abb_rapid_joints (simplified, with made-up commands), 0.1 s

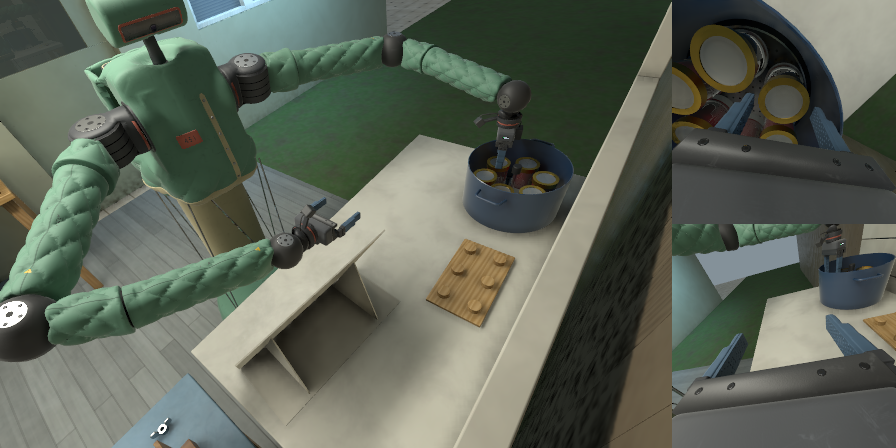R joints 82 37 -102 116 -2 19 -105, 602 141 991, -17 98 -14, 99 17 0, 110. L joints 76 73 -80 83 86 -85 -145, 760 710 912, 0 0 -100, -44 90 0, 79. Torso joints 650. Base. Camera 1180 -261 1621, -60 40 -70, 66 74 -14
T_ROB_R: MoveAbsJ [82.3,36.9,-102.1,115.6,-1.8,19.1,-104.8], v10, fine, tool0;
T_ROB_R: g_MoveTo 110.0;
T_ROB_L: MoveAbsJ [75.7,73.2,-80.0,82.6,86.1,-85.4,-144.5], v10, fine, tool0;
T_ROB_L: g_MoveTo 79.2;
Set_torso [649.7];
Set_base [0.0,0.0,0.0];

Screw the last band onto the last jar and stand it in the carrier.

T_ROB_R: MoveAbsJ [82.2,36.9,-102.1,115.6,-1.8,19.1,-104.9], v10, fine, tool0;
T_ROB_L: MoveAbsJ [79.2,74.3,-79.5,84.4,86.8,-89.5,-143.7], v300, fine, tool0;
Set_torso [651.2];
